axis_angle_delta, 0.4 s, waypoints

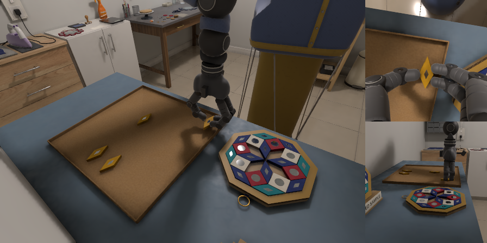R 621 -198 33, 1 -1 -100, 9 100 -1, 20, tips 0 -23 159, 15 19 160, -15 20 161. Camera 1103 -26 461, -67 -38 -64, -46 89 -5

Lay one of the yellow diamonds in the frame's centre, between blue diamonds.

position: 4.0 9.1 1.9; rotation: 0.00 0.01 1.00 25.7; gripper: 0.5; thumb: 0.0 0.5 -0.2; index: 0.0 -0.2 -0.1; middle: 0.0 -0.5 -0.2
